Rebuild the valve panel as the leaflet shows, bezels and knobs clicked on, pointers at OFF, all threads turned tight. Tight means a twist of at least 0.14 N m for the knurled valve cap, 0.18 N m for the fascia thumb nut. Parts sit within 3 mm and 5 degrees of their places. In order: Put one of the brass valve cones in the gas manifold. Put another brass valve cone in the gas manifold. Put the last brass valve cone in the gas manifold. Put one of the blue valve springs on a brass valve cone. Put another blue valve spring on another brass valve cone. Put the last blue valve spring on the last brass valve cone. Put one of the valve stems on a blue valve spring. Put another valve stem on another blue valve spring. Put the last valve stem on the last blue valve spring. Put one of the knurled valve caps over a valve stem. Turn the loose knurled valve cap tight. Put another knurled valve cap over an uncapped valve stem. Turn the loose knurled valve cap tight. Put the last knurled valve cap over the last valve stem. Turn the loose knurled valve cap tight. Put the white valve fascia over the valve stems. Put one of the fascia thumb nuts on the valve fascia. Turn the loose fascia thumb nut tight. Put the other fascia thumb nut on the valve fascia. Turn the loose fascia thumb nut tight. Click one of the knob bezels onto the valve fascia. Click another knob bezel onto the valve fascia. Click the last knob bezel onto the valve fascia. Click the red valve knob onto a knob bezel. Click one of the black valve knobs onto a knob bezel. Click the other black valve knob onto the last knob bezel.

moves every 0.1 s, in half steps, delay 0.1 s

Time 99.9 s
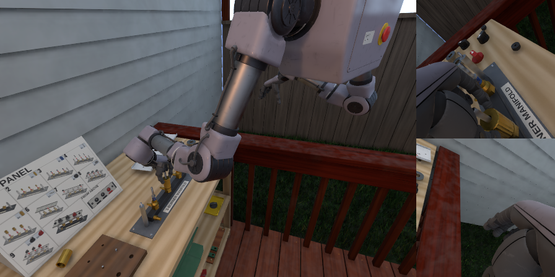C529 R581599527500600500437500578096t515488623i526605624m505606625r484606622l460602603e647577451 L450645428499600500441499419014t515473624i522434625m505455562r488457555l472460551e494576366

L504500504500620498500
L506498501500620498500
L508498501500620498500
L506498501498612498500
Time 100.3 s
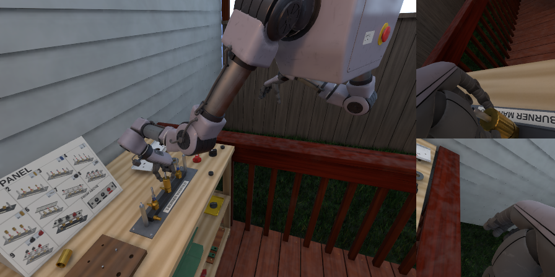C529 R581599527500600500437500578096t515488623i526605624m505606625r484606622l460602603e647577451 L451645428499600501400500490014t515473624i522434625m505455562r488457555l472460551e489571391

L506498501498576498500
hold
hold
hold
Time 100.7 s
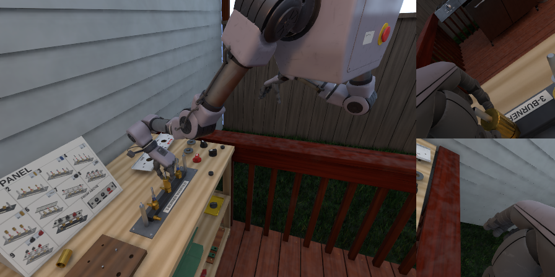C529 R581599527500600500437500578096t515488623i526605624m505606625r484606622l460602603e647577451 L451645428500600501406500533014t515473624i522434625m505455562r488457555l472460551e490568399

Lt501491498i499507498
L502500500498498500500t500497500i500502500
Lt500501500i500499500
L502500500500494500500
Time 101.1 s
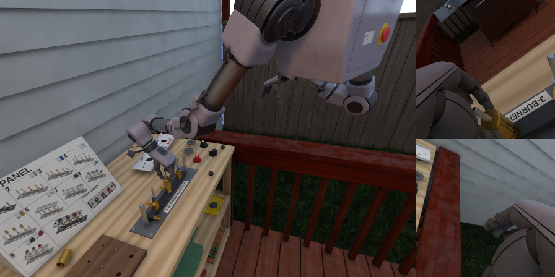C529 R581599527500600500437500578096t515488623i526605624m505606625r484606622l460602603e647577451 L452645428500600500405500533016t515475625i522434625m505455562r488457555l472460551e490568399

L502500502500482498500i500499500
L500500500500466500500t500500499i500499500
L496500500500432500500t500502500i500497500
L496502498500400500500t500502500i500498500
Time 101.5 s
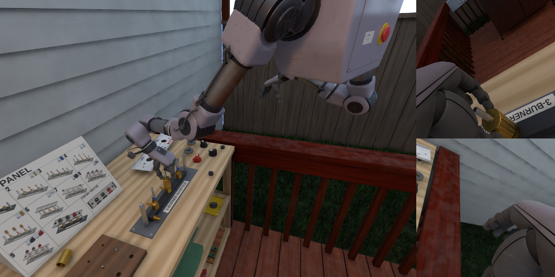C529 R581599527500600500437500578096t515488623i526605624m505606625r484606622l460602603e647577451 L452645429500600500401500516018t515476624i522432625m505455562r488457555l472460551e490569397

L494500497500382500500i500499500
L496500498500380500500t500502500i500499500m500501504r500502504l500501503
L498500500502378498500t500501500m500502507r500501505l501502505
L498500498502376500500i500498500m500502507r500501505l501502506
